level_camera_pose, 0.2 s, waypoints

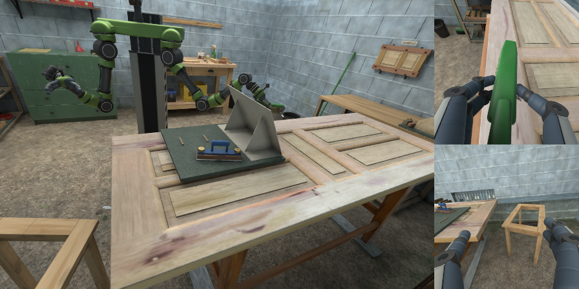R -792 376 1077, 45 17 -88, -89 0 -46, 124, tips 0 -71 146, 12 70 147, -12 70 146. L 385 415 1279, 71 67 22, 28 1 -96, 24, tips 0 21 144, 12 -25 146, -12 -16 145. Base. Camera 1373, 5 51 86, 100 -10 0
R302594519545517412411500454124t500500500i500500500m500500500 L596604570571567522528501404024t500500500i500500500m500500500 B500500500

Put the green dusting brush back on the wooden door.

Ri500501500 L597605570571566523530501405009t500477491i500529488m500511496
